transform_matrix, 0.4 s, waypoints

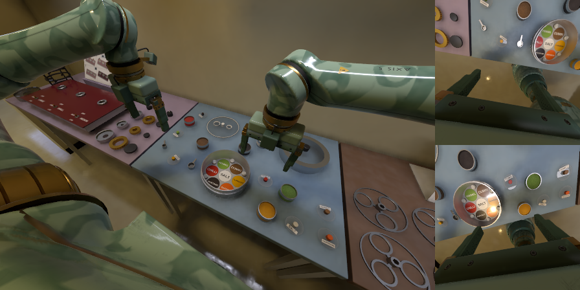R 409 54 234, 0 0 -100, 0 -100 0, 110. L 323 377 295, 0 0 -100, 0 -100 0, 110. Base. Camera 128 40 553, 59 34 -73, 50 -87 0
right matrix: 1.000 0.000 -0.001 0.409 0.000 -1.000 -0.001 0.054 -0.001 0.001 -1.000 0.234; gripper: 0.110
left matrix: 1.000 0.001 -0.001 0.323 0.001 -1.000 0.000 0.377 -0.001 0.000 -1.000 0.295; gripper: 0.110
base: 0.000 0.000 0.000

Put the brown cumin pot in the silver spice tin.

right matrix: 1.000 0.000 0.000 0.409 0.000 -1.000 0.000 0.054 0.000 0.000 -1.000 0.234
left matrix: 1.000 0.001 0.000 0.323 0.001 -1.000 0.000 0.377 0.000 0.000 -1.000 0.295
base: 0.032 0.016 0.049
